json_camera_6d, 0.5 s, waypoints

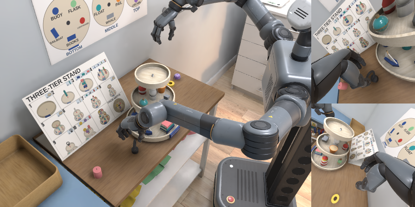R 40 -299 1308, 0 73 68, -89 32 -34, 42, tips 17 18 124, 26 76 125, 6 76 125, -13 40 67. L -87 131 1145, 1 73 68, 83 38 -41, 41, tips 17 -18 124, 26 -75 125, 6 -75 125, -15 -76 121. Base. Camera 970, 0 -74 -68
{"right": {"position": [0.040, -0.299, 1.308], "rotation": [0.465, 0.602, -0.649, -0.885, 0.317, -0.340], "gripper": 0.042, "thumb": [0.017, 0.018, 0.124], "index": [0.026, 0.076, 0.125], "middle": [0.006, 0.076, 0.125], "ring": [-0.013, 0.040, 0.067]}, "left": {"position": [-0.087, 0.131, 1.145], "rotation": [0.557, -0.568, 0.606, 0.830, 0.376, -0.411], "gripper": 0.041, "thumb": [0.017, -0.018, 0.124], "index": [0.026, -0.075, 0.125], "middle": [0.006, -0.075, 0.125], "ring": [-0.015, -0.076, 0.121]}, "base": [0.000, 0.000, 0.000]}

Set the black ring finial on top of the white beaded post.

{"right": {"position": [0.040, -0.298, 1.308], "rotation": [0.467, 0.603, -0.647, -0.884, 0.318, -0.342], "gripper": 0.042, "thumb": [0.017, 0.018, 0.124], "index": [0.026, 0.076, 0.125], "middle": [0.006, 0.077, 0.125], "ring": [-0.013, 0.040, 0.067]}, "left": {"position": [-0.088, 0.156, 1.167], "rotation": [0.552, -0.567, 0.611, 0.834, 0.375, -0.406], "gripper": 0.041, "thumb": [0.017, -0.018, 0.124], "index": [0.026, -0.075, 0.125], "middle": [0.006, -0.076, 0.125], "ring": [-0.015, -0.076, 0.121]}, "base": [0.000, 0.000, 0.000]}
